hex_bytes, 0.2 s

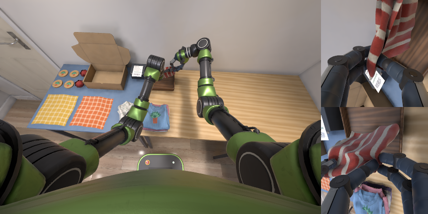R 90 627 619, -37 92 10, 93 38 -4, 0, tips 0 -1 145, 12 16 143, -12 10 148. L -11 630 609, 0 58 82, 16 80 -57, 0, tips 0 7 145, 12 -5 147, -12 -5 147. Base. Head 0 63. Camera 829, 0 89 45, 100 0 0

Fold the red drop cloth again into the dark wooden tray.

8877B78407CF86E7CDFFF8008008008008008008008008007BB7A6883800800800FFF800800800800800800800800800800800800800800
